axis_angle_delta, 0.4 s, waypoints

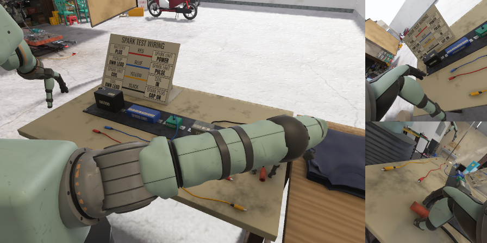R 358 -588 12, -24 9 -97, 32 95 1, 36, tips 13 15 104, 17 63 105, 4 63 103. L 459 82 221, 0 0 -100, -100 0 0, 81, tips 13 10 103, 18 -89 104, 3 -90 105. Base. Camera -166 -334 572, 82 2 -57, 3 -100 1

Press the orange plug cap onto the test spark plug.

right position: -0.2 -0.1 -1.0; rotation: -0.37 0.85 0.38 0.5; gripper: 3.4; thumb: 0.0 0.3 0.1; index: 0.0 -0.3 0.0; middle: -0.1 0.1 0.2
left position: 0.0 0.0 0.0; rotation: 0.88 0.48 0.07 0.1
base: 0.0 0.0 0.0
